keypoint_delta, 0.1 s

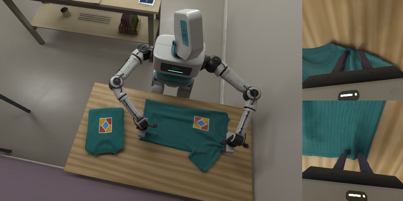R -58 1369 315, 0 100 0, -19 0 -98, 42. L 523 1369 207, 0 100 0, -18 0 -98, 44. Base. Camera 1384, 0 92 39, 100 0 0

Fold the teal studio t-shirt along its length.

R500503500498500496500500505 L501503499499501506497500497 B500500500
